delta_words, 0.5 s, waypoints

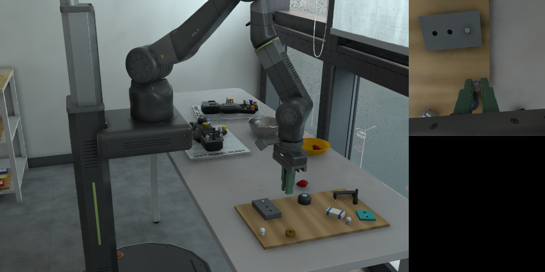R 233 583 1119, 0 100 0, -32 0 95, 12. Base. Camera 637, 0 35 94, 100 0 0

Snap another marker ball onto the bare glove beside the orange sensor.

R right 11 up 33 away 194 cw 2 close 12 B500500500
